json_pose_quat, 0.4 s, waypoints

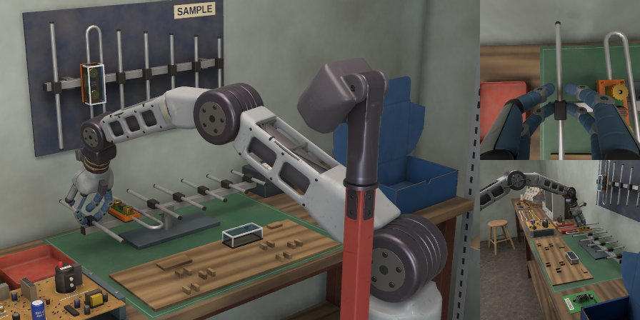R 1134 174 107, 41 1 -91, 0 -100 -1, 14, tips 18 -15 147, 18 15 147, -18 16 147, -18 -16 147. Base. Camera -452 968 806, 74 -60 -31, -63 -78 0
{"arm": {"position": [1.134, 0.174, 0.107], "rotation": [0.003, -0.978, 0.003, -0.208], "gripper": 0.014, "thumb": [0.018, -0.015, 0.147], "index": [0.018, 0.015, 0.147], "middle": [-0.018, 0.016, 0.147], "ring": [-0.018, -0.016, 0.147]}, "base": [0.000, 0.000, 0.000]}

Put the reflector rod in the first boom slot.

{"arm": {"gripper": 0.016, "thumb": [0.018, -0.017, 0.147], "index": [0.018, 0.017, 0.147], "middle": [-0.018, 0.007, 0.143], "ring": [-0.018, -0.006, 0.143]}, "base": [0.000, 0.000, 0.001]}
